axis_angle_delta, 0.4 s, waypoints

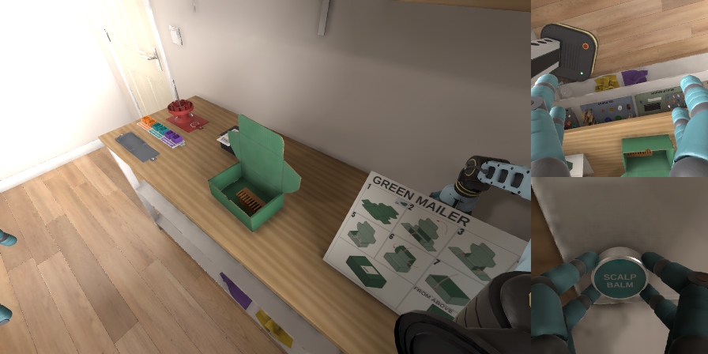R 319 -731 46, 5 -11 -99, 91 41 0, 39, tips 19 -27 131, 19 28 131, -19 28 131, -19 -27 131. L 379 290 330, 0 0 -100, 96 26 0, 112, tips 19 66 131, 19 -67 131, -19 -67 131, -19 66 131. Base. Camera 129 -31 650, 66 -26 -71, -36 -93 0

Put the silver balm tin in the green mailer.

right position: 0.6 0.9 3.0; rotation: -0.84 -0.53 -0.05 0.1; gripper: 2.4; thumb: 0.0 0.7 -0.1; index: 0.0 -1.3 -0.3; middle: 0.0 -1.3 -0.3; ring: 0.0 1.2 -0.3
left position: 0.0 0.0 0.0; rotation: -0.91 -0.41 0.03 0.1; thumb: 0.0 0.0 0.0; index: 0.0 0.1 0.1; middle: 0.0 0.1 0.0; ring: 0.0 0.0 0.0
base: 0.0 0.0 0.0
